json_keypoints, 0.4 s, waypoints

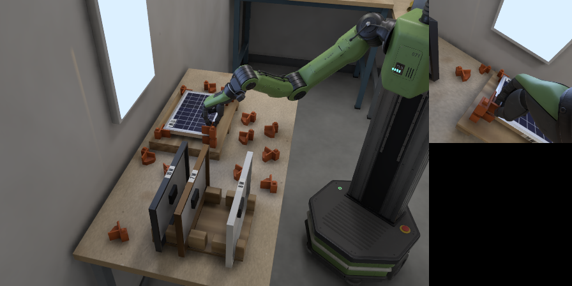R 618 -426 120, 10 3 -99, 58 -81 3, 2, tips 15 40 125, 24 57 125, 6 56 125, -10 43 56. Base. Camera 1372 427 972, -51 -57 -64, -74 67 0
{"arm": {"points": [605.8, -429.1, 239.4, 611.5, -416.7, 119.7, 624.1, -434.4, 120.4], "thumb": [15.2, 39.8, 124.6], "index": [23.7, 56.8, 125.3], "middle": [5.7, 56.4, 125.4], "ring": [-9.9, 42.8, 55.6]}, "base": [0.0, 0.0, 0.000]}

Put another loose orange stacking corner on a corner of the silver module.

{"arm": {"points": [606.2, -427.6, 230.0, 612.5, -415.8, 110.3, 624.1, -432.1, 111.0], "thumb": [16.2, 59.8, 116.6], "index": [21.7, 45.8, 121.3], "middle": [5.4, 46.8, 120.2], "ring": [-9.9, 42.4, 55.9]}, "base": [0.1, 0.0, -0.001]}
